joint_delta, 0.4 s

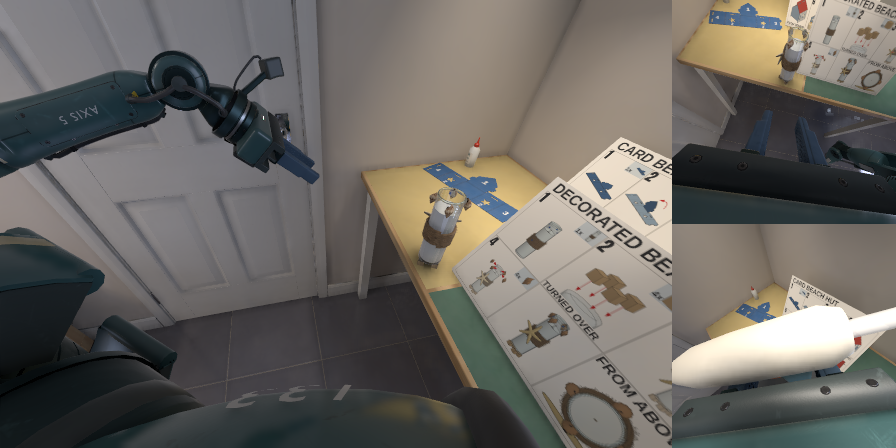R joints 142 69 -116 114 -100 61 43, 526 -305 469, 82 8 -57, 11 -99 1, 54. L joints 89 84 -76 122 -74 56 -12, 439 253 320, 45 -54 -71, -76 -65 1, 32. Torso joints 473. Base. Camera 104 36 565, 65 32 -69, 44 -90 0

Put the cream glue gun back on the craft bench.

R396287502361425489671498 L500501500500501499499500 B500500500
